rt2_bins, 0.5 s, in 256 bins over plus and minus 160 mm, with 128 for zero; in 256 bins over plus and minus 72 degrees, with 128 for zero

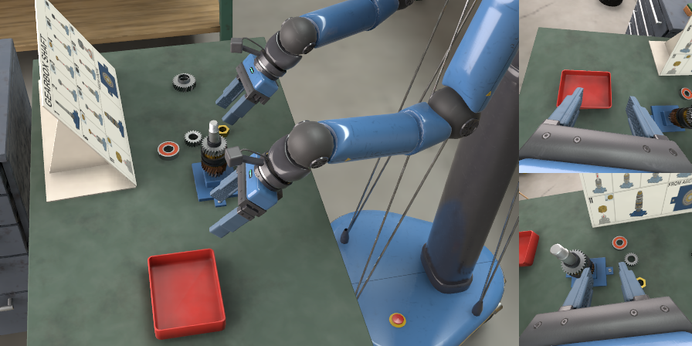R 545 -7 144, 67 6 -74, 9 -100 0, 45. L 614 309 188, 66 -11 -74, -17 -98 0, 74. Base. Camera 740 1128 1155, -16 -67 -72, -98 21 3

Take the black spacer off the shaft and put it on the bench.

0 144 177 132 128 128 128 133 128 128 128 128 128 128 54 128 128 128
